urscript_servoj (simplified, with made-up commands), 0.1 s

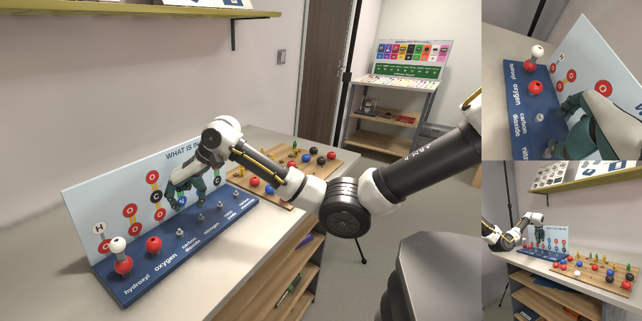R joints 33 8 86 22 -85 -21, 593 -243 107, 0 0 -100, 92 40 0, 40, tips 16 19 124, 24 75 125, 6 75 125, -10 41 64, -22 39 58. Torso joints 402. Base. Camera 280 228 520, 29 -84 -46, -95 -32 -2
servoj([0.5843, 0.1434, 1.5046, 0.3847, -1.4763, -0.3646])
rq_move(148)
set_thumb([0.016, 0.019, 0.124])
set_index([0.024, 0.075, 0.125])
set_middle([0.006, 0.075, 0.125])
set_ring([-0.010, 0.041, 0.064])
set_little([-0.022, 0.039, 0.058])
set_torso([0.402])
set_base([0.000, 0.000, 0.0000])

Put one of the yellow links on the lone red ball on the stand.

servoj([0.4898, 0.2939, 1.6148, 0.4734, -1.4661, -0.2497])
set_middle([0.006, 0.074, 0.125])
set_ring([-0.010, 0.041, 0.065])
set_little([-0.021, 0.039, 0.059])
